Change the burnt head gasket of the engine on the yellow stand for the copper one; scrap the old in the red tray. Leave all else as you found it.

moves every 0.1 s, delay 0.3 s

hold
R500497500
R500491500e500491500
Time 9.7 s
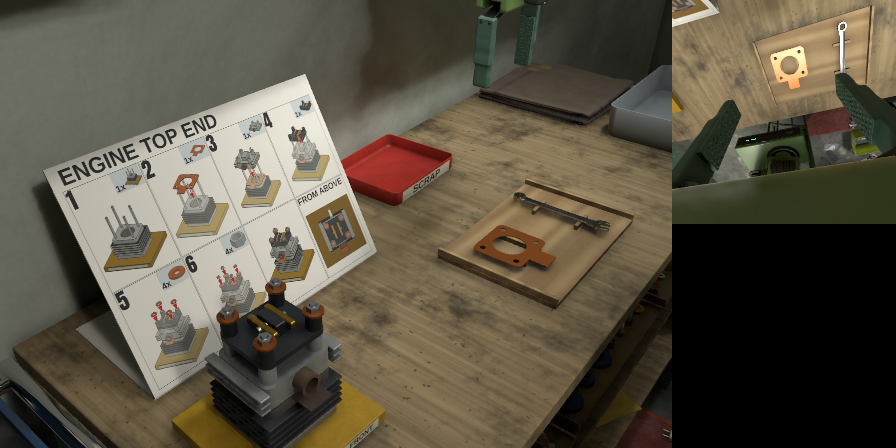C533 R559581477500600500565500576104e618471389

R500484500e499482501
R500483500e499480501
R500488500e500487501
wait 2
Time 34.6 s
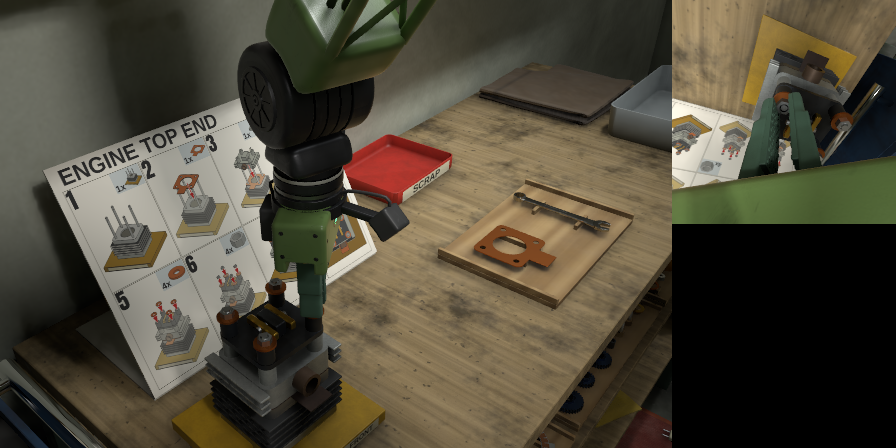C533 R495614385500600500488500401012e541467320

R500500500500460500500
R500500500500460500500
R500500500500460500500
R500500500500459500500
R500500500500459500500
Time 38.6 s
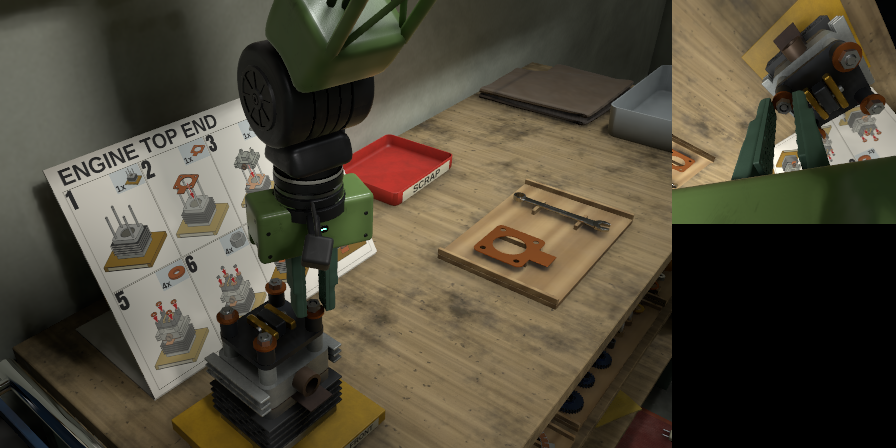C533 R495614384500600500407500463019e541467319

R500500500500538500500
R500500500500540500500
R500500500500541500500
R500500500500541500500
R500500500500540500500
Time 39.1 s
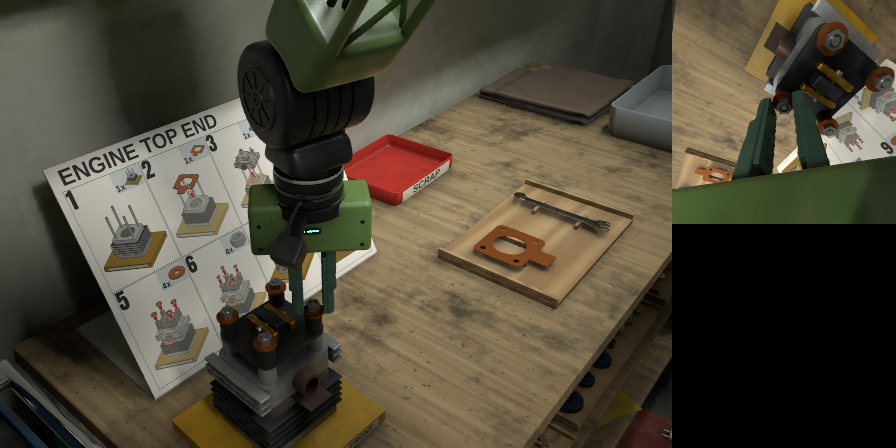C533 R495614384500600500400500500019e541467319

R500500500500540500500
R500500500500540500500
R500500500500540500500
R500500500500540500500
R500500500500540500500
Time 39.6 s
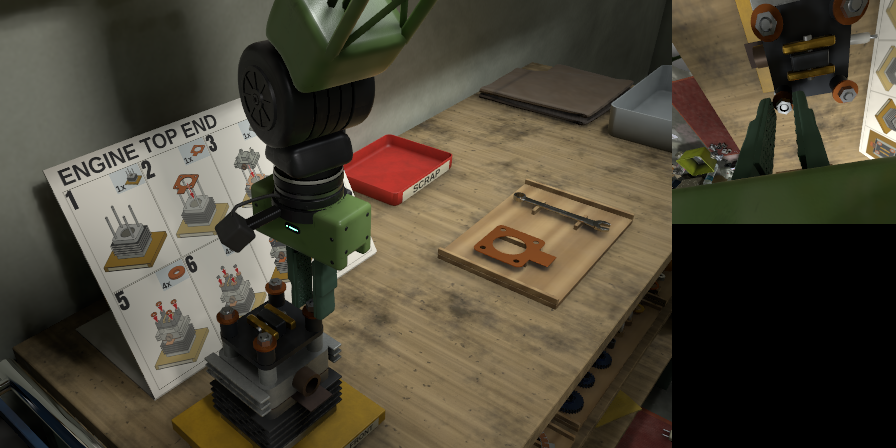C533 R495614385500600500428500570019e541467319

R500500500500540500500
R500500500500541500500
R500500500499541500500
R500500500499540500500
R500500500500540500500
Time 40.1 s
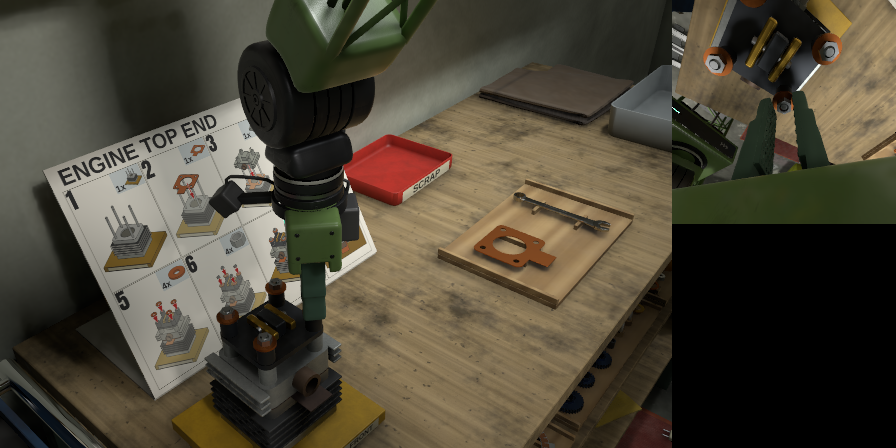C533 R495614385500600500496500600019e541467319

R500500500500540500500
R500500500500540500500
R500500501500540500500
R500500500500540500500
R500500500500540500500
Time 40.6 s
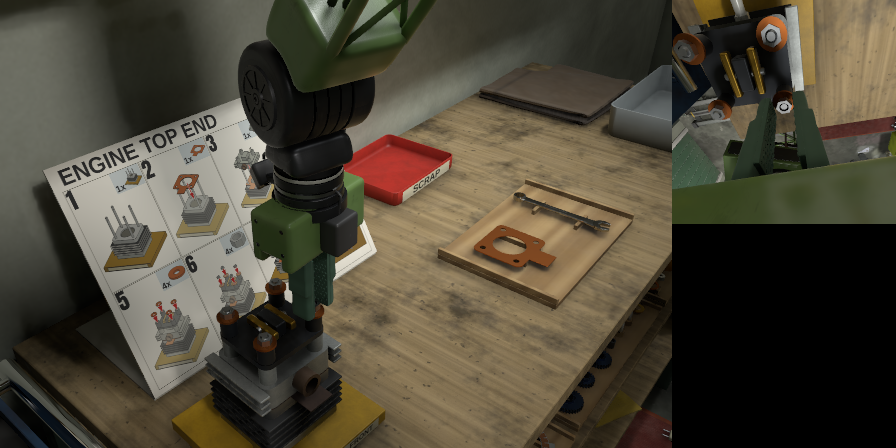C533 R495614384500600500567500574019e541467319

R500500500500540500500
R500500500500541500500
R500500500500541500500
R500500500500540500500
R500500500500540500500
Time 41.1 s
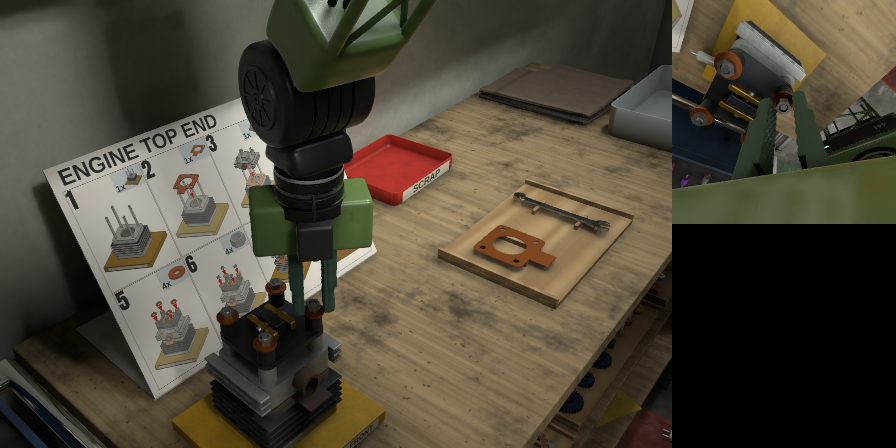C533 R495614385500600500600500507019e541467319

R499500500500540500500
R500500500500540500500
R500500500500540500500
R500500500500540500500
R500500500500540500500
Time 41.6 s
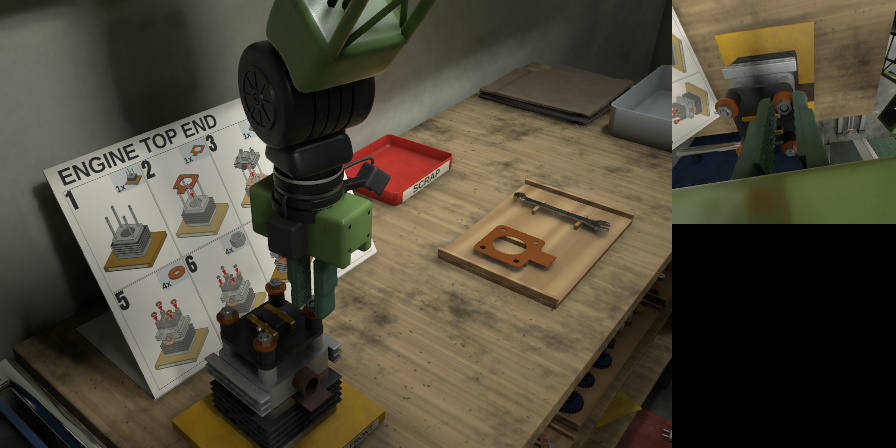C533 R494614385500600500576500436019e541467319

R500500500500539500500
R500500500500537500500
R500500500500528500500
R500500500500514500500
hold
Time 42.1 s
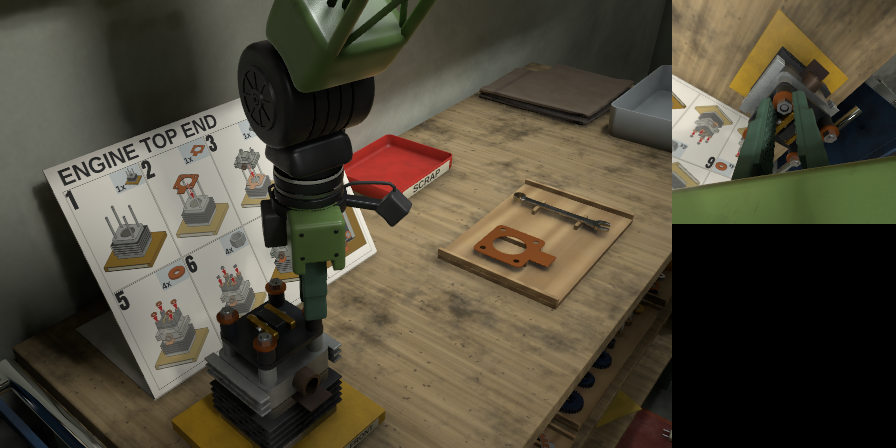C533 R495614385500600500511500401019e541467319

hold
R500500500500499500481
hold
hold
hold
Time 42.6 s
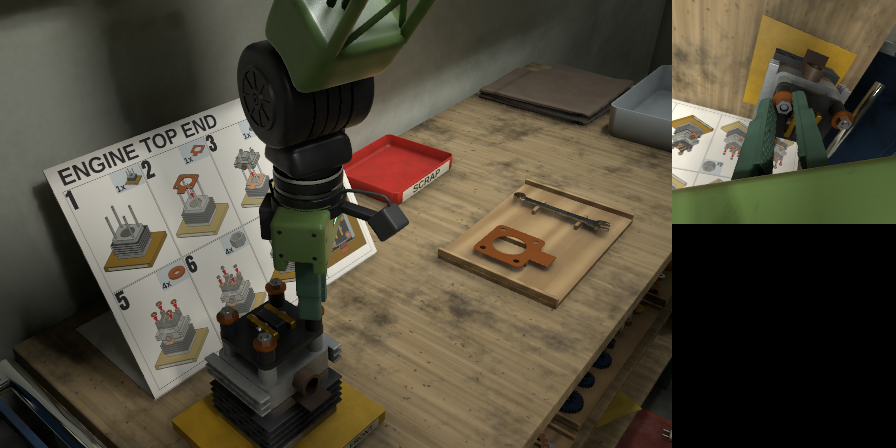C533 R494614385500600500485500401019e541467319

hold
hold
R500499500500493500500
R500499500500476500500
R500499500500464500500
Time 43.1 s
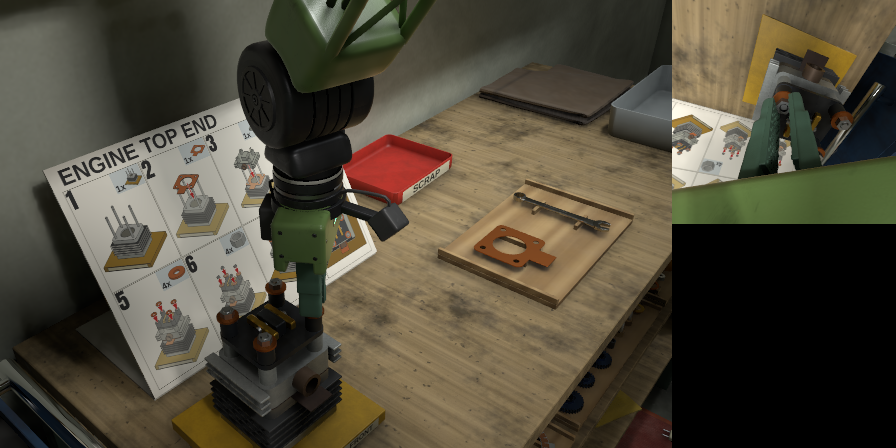C533 R494614385500600500486500401012e541467319

R500499500500460500500
R500499500500460500500
R500499500500460500500
R500499500500460500500
R500499500500460500500
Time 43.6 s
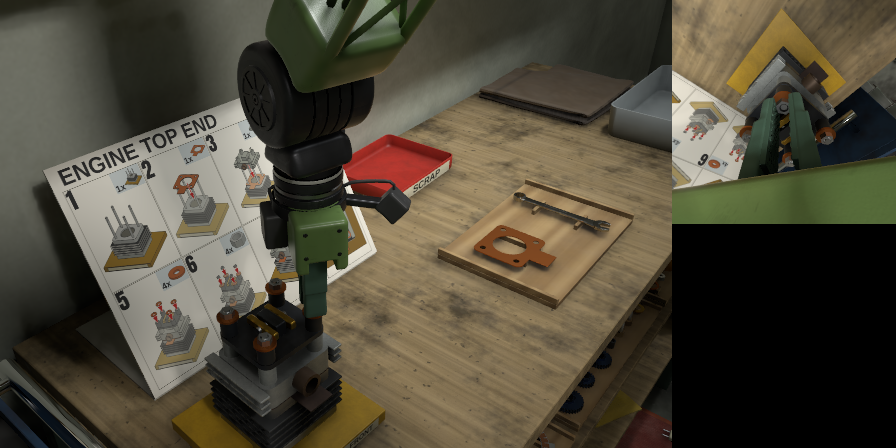C533 R494614385500600500532500405012e541467319

R500499500500460500500
R500499500500460500500
R500499500500459500500
R500499500500459500500
R500499500500460500500
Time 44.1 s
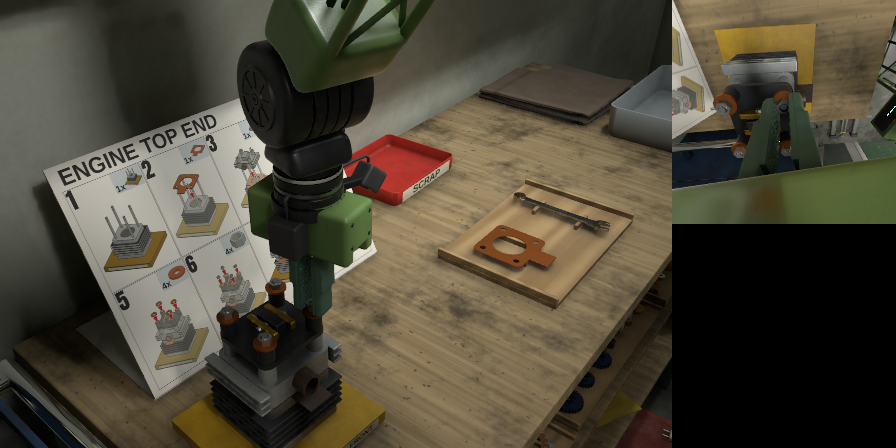C533 R494614385500600500589500453012e541467319

R500499500500460500500
R500499500500460500500
R500499500500460500500
R500499500500460500500
R500499500500460500500
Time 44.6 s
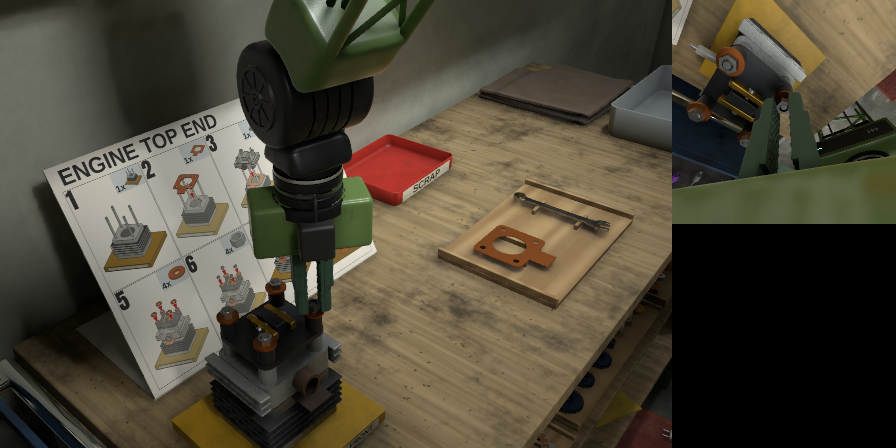C533 R494614385500600500596500528012e541467319

R500499500500460500500
R500499500500459500500
R500499500500459500500
R500499500500460500500
R500499500500460500500
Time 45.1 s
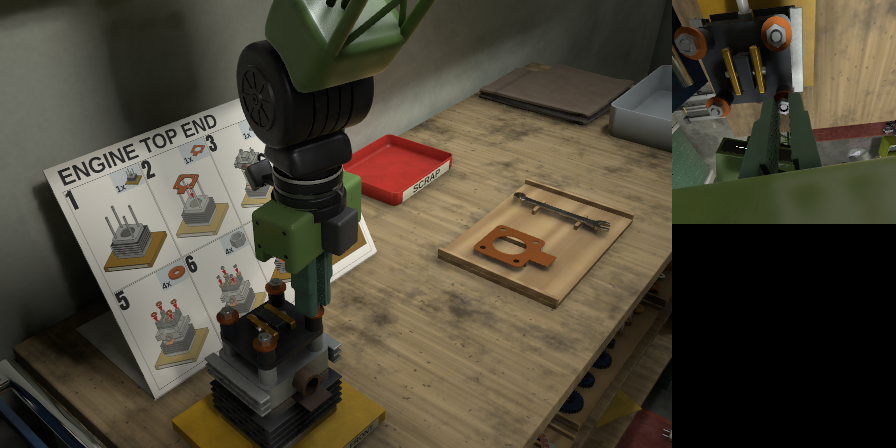C533 R495614385500600500550500587012e541467319

R500499500500460500500
R500499500500460500500
R500499500500460500500
R500499500500460500500
R500499500500459500500
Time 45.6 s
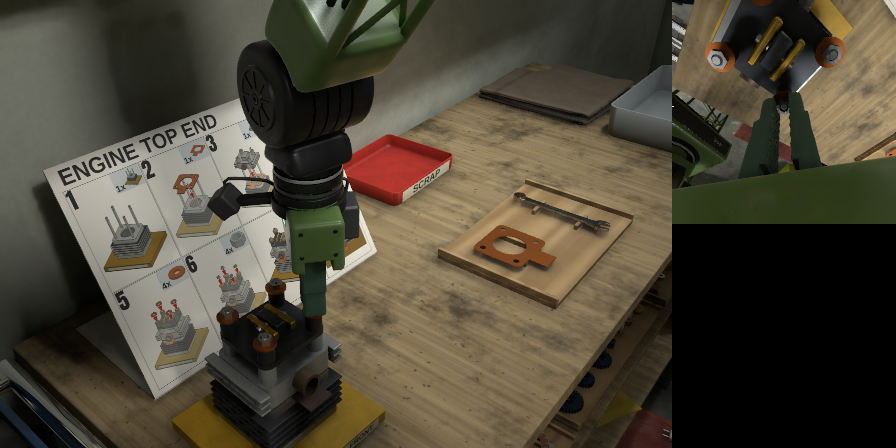C533 R495614385500600500475500597012e541467319

R500499500500459500500
R500499500500460500500
R500499500500460500500
R500499500500460500500
R500499500500460500500
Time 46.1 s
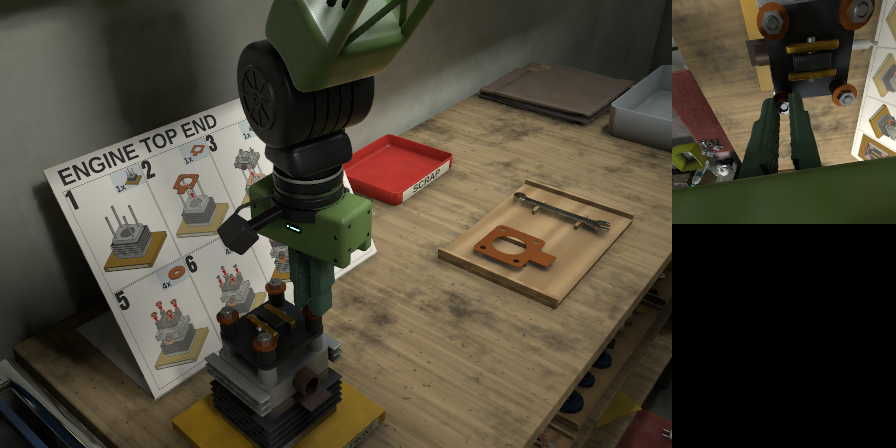C533 R494614385500600500414500552012e541467319

R500499500500463500500
R500499500500468500500
R500499500500480500500
hold
hold
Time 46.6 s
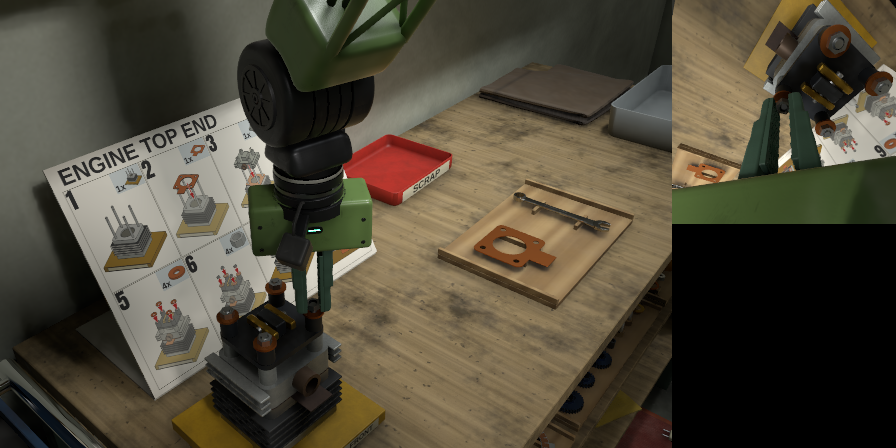C533 R494614385500600500402500480012e541467319

hold
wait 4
R500499500500500500510
R500499500500500500507
hold
hold
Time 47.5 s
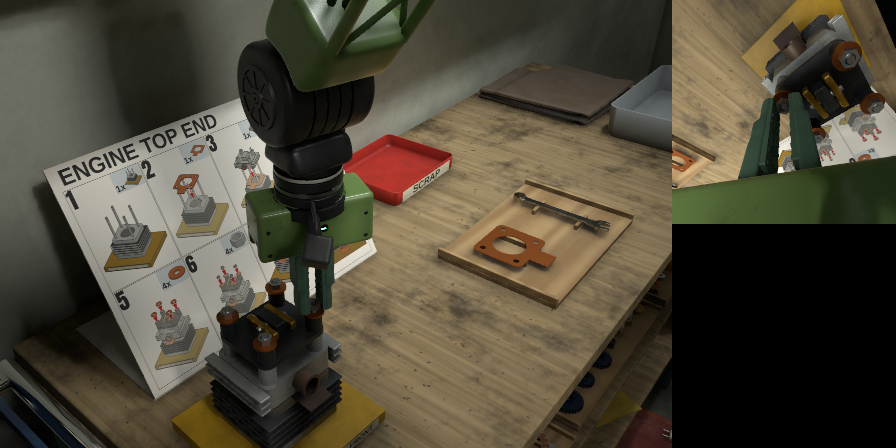C533 R494614385500600500407500463012e541467319

R500500500500509500500
R500500500500525500500
R500500500500537500500
R500500500500540500500
R500500500500540500500
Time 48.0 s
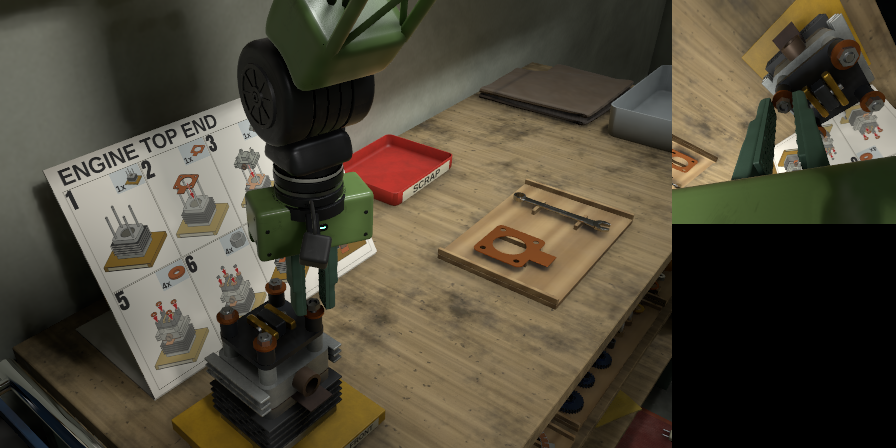C533 R494613385500600500405500468019e541467319

R500500500500540500500
R500500500500540500500
R500500500500541500500
R500500500500541500500
R500500500500540500500
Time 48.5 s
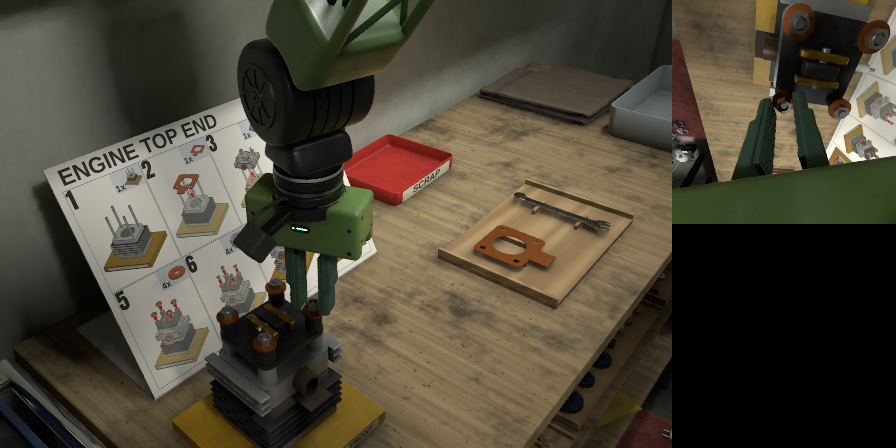C533 R494613385500600500408500540019e541467319

R500500500499540500500
R500500500499540500500
R500500500500540500500
R500499499500540500500
R500499500500540500500
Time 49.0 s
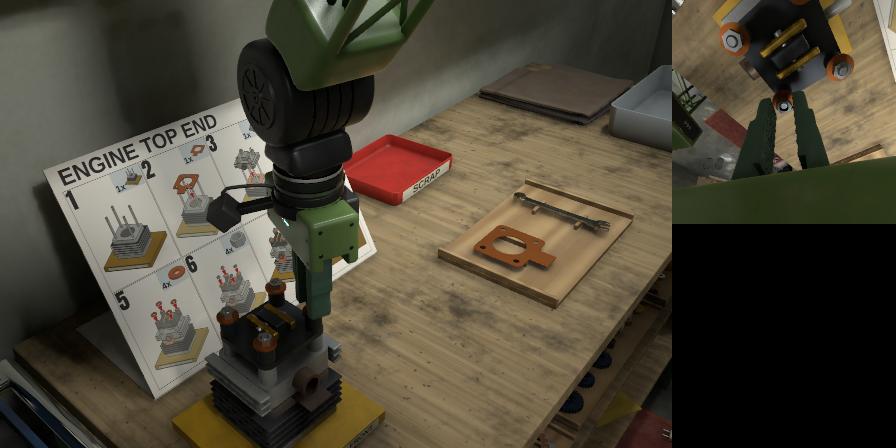C533 R494613385500600500462500593019e541467319

R500500500500540500500
R500500500500540500500
R500500500500541500500
R500500500500541500500
R500500500500540500500
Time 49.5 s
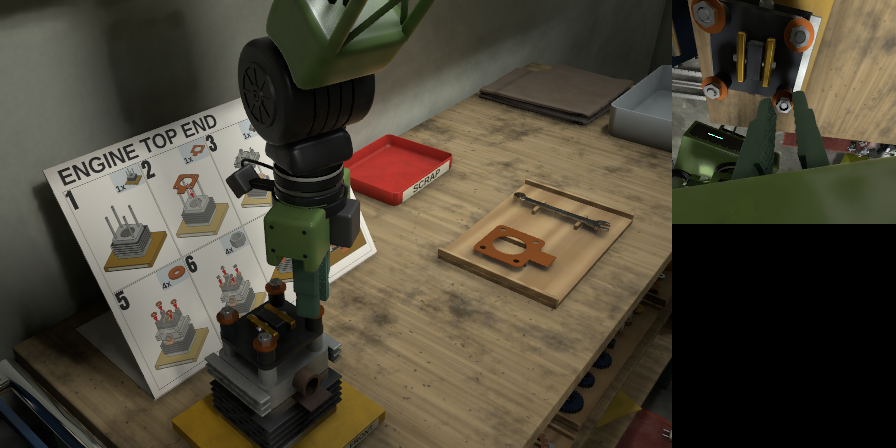C533 R495613384500600500537500593019e541467319

R500500500500540500500
R500500500500540500500
R500500500500540500500
R500500500500540500500
R500500500500540500500
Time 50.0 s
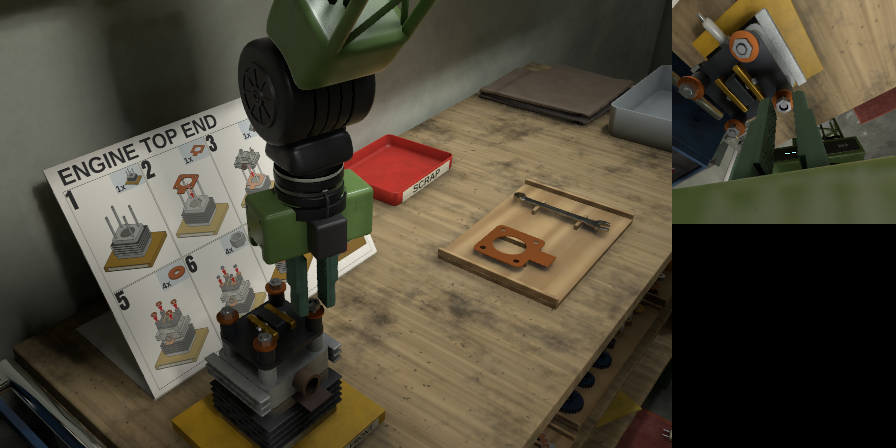C533 R495613384500600500591500541019e541467319

R500500500500540500500
R500500500500541500500
R500500500500541500500
R500500500500540500500
R500500500500540500500
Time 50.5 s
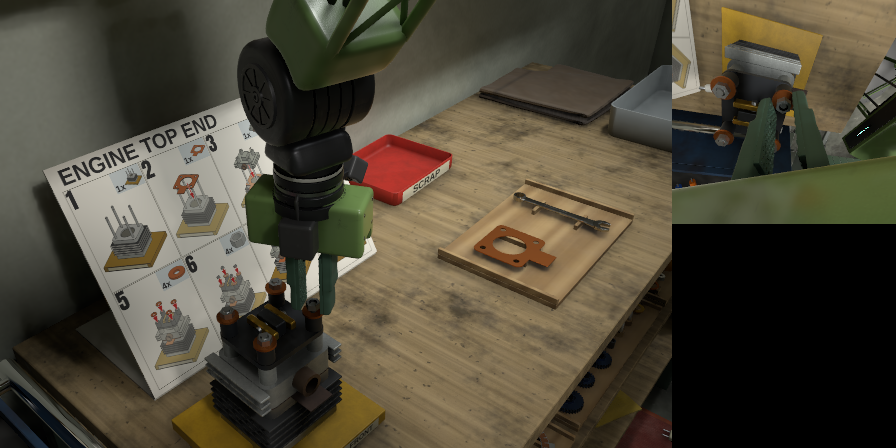C533 R495613384500600500594500466019e541467319

R500500500500540500500
R500500500500540500500
R500500500500540500500
R500500500500537500500
R500500500500531500500
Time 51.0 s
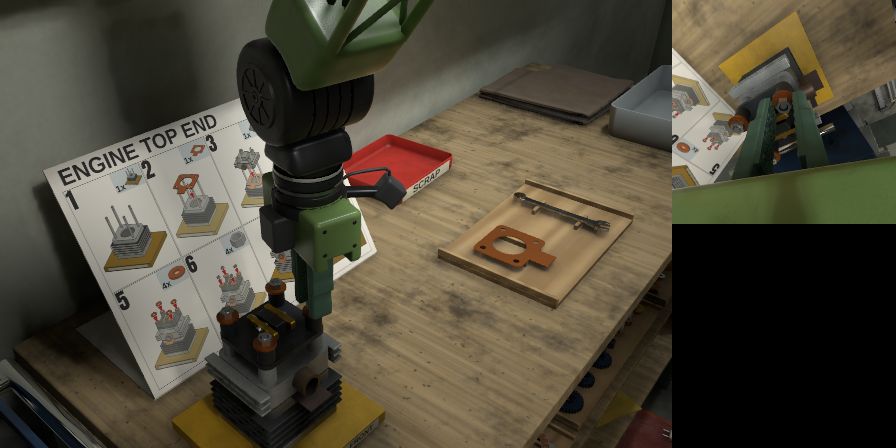C533 R495613384500600500544500410019e541467319

R500500500500518500500
hold
hold
R500500500500500500481
hold
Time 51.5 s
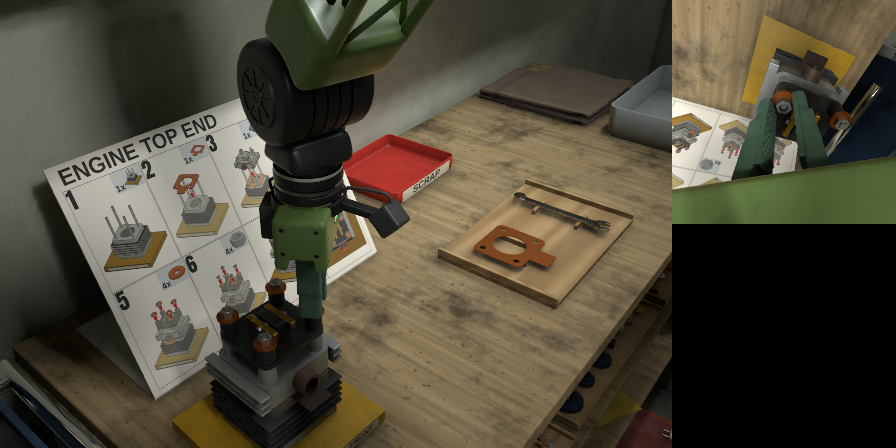C533 R495613384500600500486500401019e541467319

hold
hold
hold
hold
R500500500500496500500
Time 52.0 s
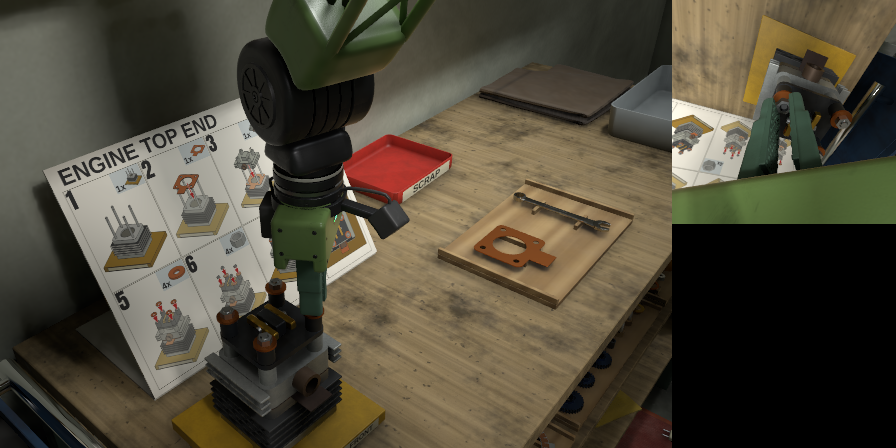C533 R495613385500600500485500401012e541467319

R500500500500481500500
R500500500500467500500
R500500500500461500500
R500500500500460500500
R500500500500459500500
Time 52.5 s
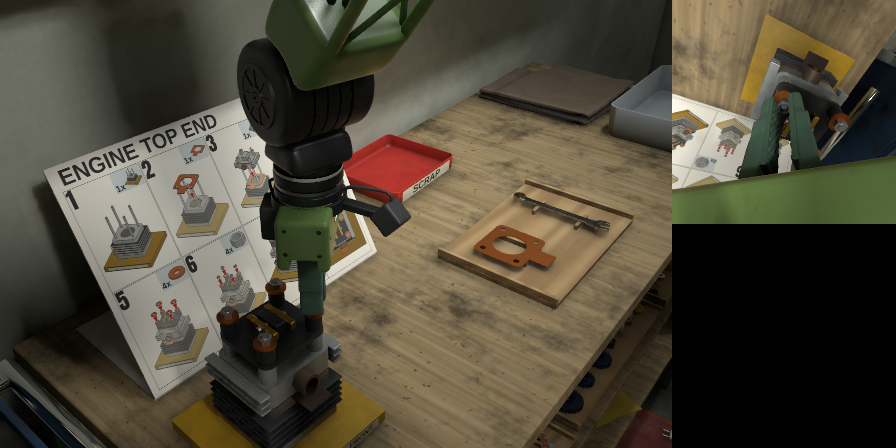C533 R495613385500600500498500400012e541467319

R500500500500459500500
R500500499500460500500
R500500499500460500500
R500500499499460500500
R500500499499460500500
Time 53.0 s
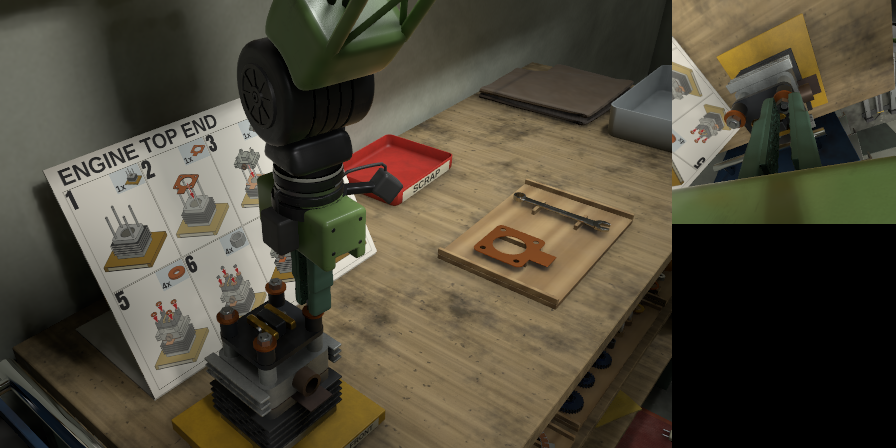C533 R495613385500600500567500426012e541467319

R500500499500460500500
R500500499500460500500
R500500499500460500500
R500500499500459500500
R500500499500459500500
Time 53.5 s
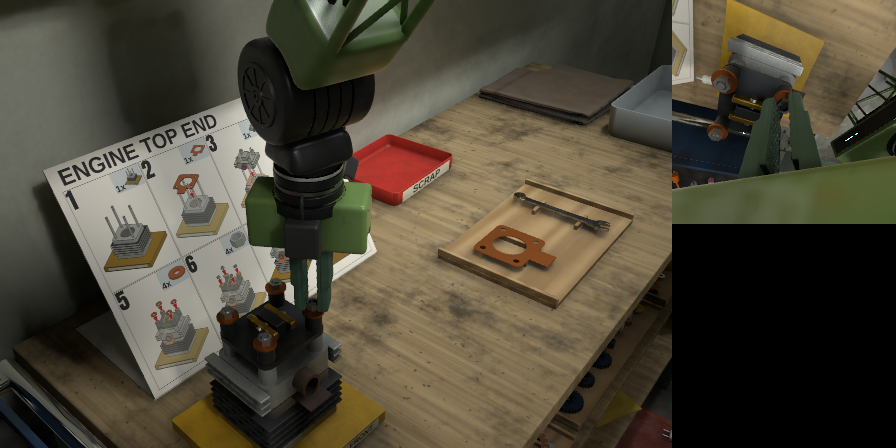C533 R494613385500600500600500493012e541467319

R501500499500460500500
R501500499500460500500
R501500499500460500500
R501500499500460499500
R501500499500460499500
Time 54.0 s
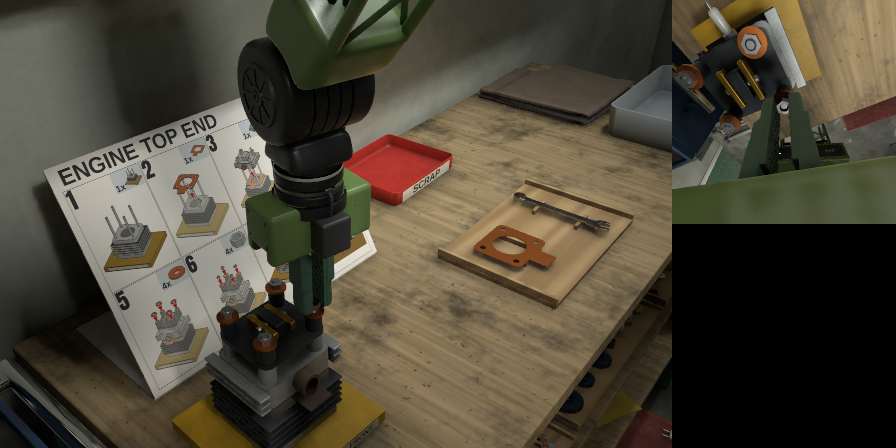C533 R494613385500600500576500565012e541467319

R501500499499460500500
R501500500499460500500
R501500500500459499500
R501500500500459500500
R501499500500460500500
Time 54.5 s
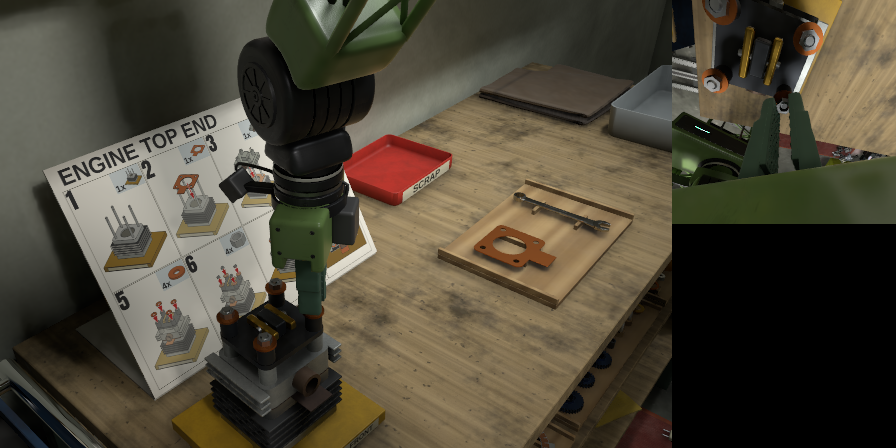C533 R494613385499600500510500599012e541467319

R501499500500460500500
R501499500501460500500
R501499500501460500500
R501499500500459500500
R501499500500460500500
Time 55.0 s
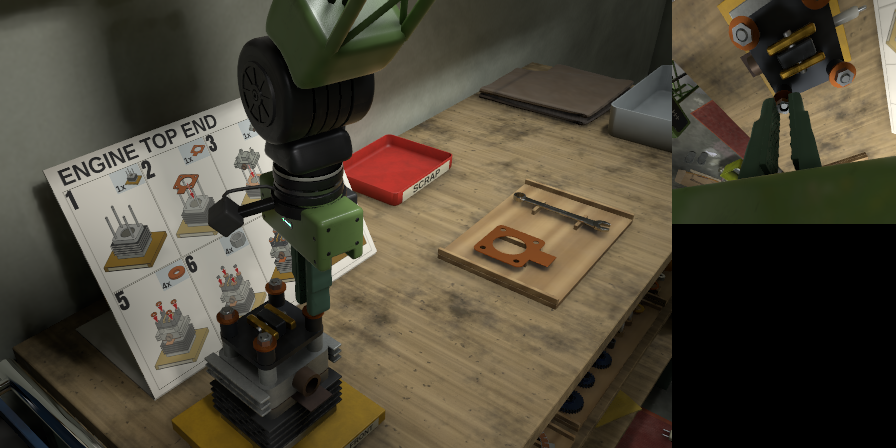C533 R494613384500600499438500578012e541467319

R501499500500460500500
R501499500500461500500
R500500500500472500500
hold
hold
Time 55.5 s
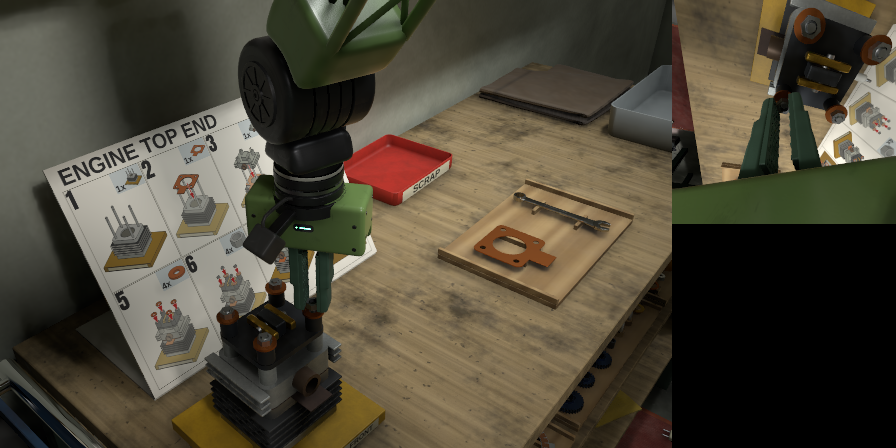C533 R495613384500600500401500514012e541467319

R500500500500500500500
hold
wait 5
R500494500500501500500
R501488501500504500500
R505486506500513500500
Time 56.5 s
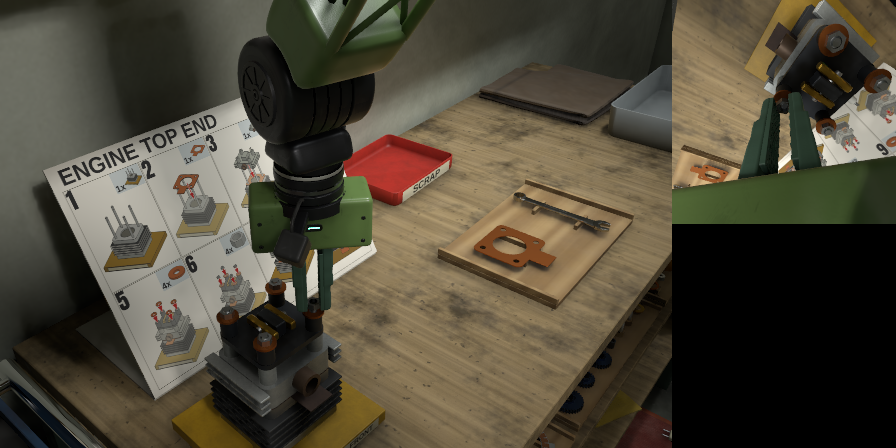C533 R495613384500600499401500489012e541467319

R509489513500523500500
R514497522500531500500
R518505527500536499500
R519513529500539499500
R518516528501540499500
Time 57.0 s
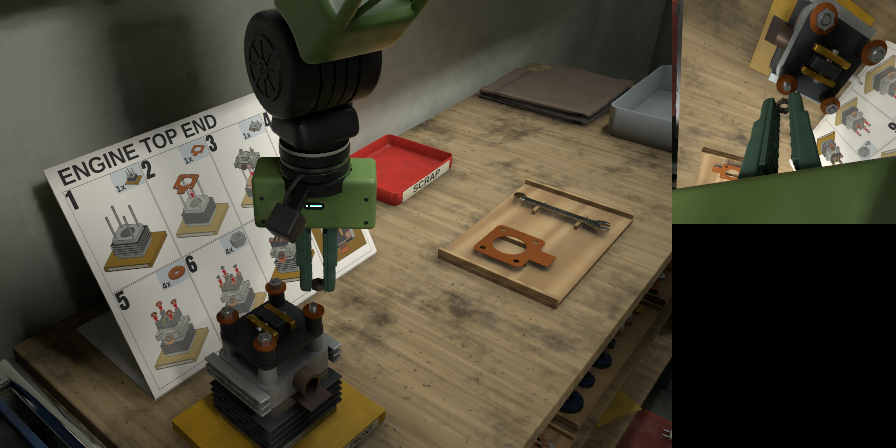C533 R496608387500600500400500508012e544466317

R518519527501540500500
R517522526500539500500
R516524524500539500500
R514525523501540499500
R514527521500540499500
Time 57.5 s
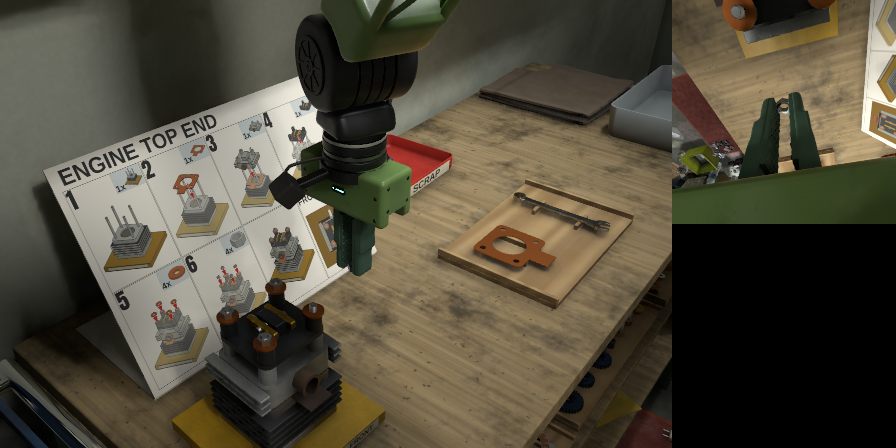C533 R506614402500600500431500573012e543469330

R513529519500540500500
R512531518501540500500
R511532515501540500500
R509534513500540500500
R507534511500539500500
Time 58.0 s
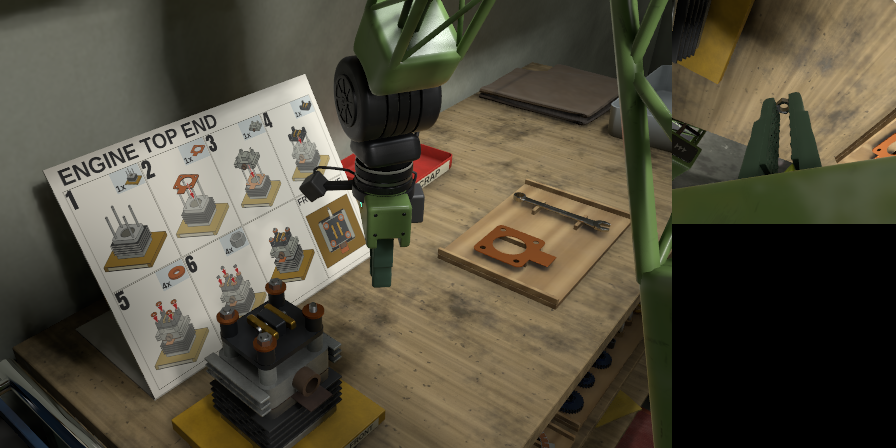C533 R514629415500600499500501600012e541476348

R505533508500537500500
R503531505500534500500
R502525502500526500500
R501518501500518500500
R500513500500509500500
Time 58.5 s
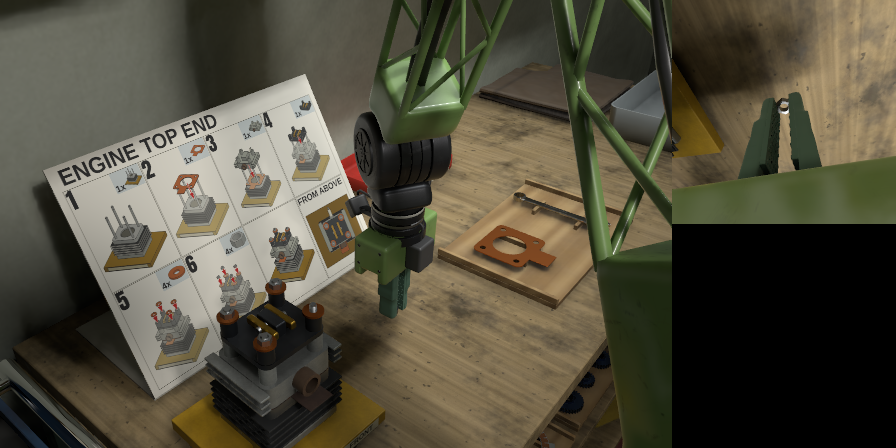C533 R519647421500600500568500573012e538485365

R500510500
R500505499
R500502500500500500510
R500501500500500500507
hold
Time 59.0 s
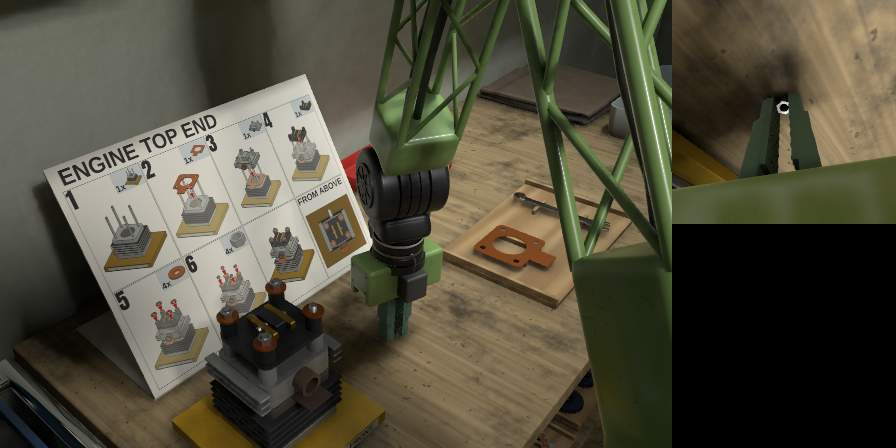C533 R519657422500600500586501550012e536490374

hold
hold
hold
R500493500
R500483500500503500500
R499471499500511500500
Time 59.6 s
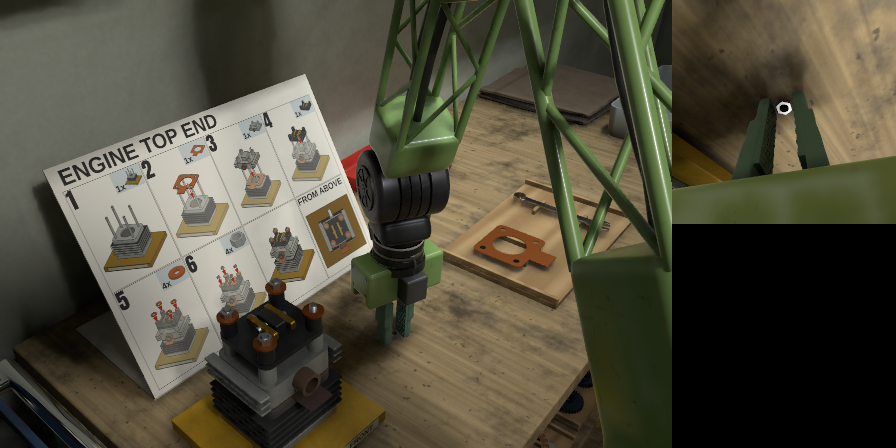C533 R519657422500600500586501550019e536490374

R496462497500520499500
R492456493500526499500
R488453490500529500500
R483454486500529500500
R479457483500529500500
